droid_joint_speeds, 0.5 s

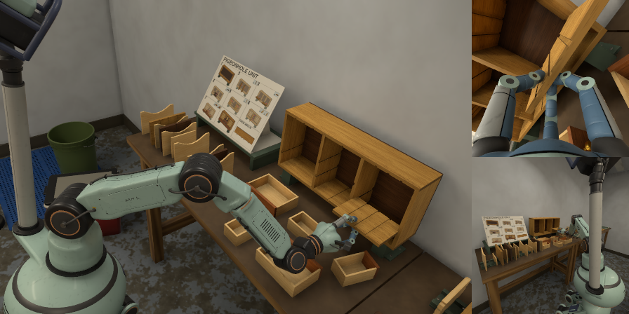R joints 52 56 77 138 65 33, 570 -545 134, 97 -24 4, 4 1 -100, 6, tips 0 -17 146, 7 5 144, -5 5 144. Torso joints 230. Base. Camera -318 -812 943, 62 54 -57, 68 -73 6

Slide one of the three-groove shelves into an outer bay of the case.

[-0.12, 0.23, -0.56, -0.01, -0.31, 0.17, 0.93, 0.000, 0.000, 0.000, 0.000, 0.000, 0.000, 0.000, 0.000, 0.000, 0.000, 0.000, 0.000, 0.000]
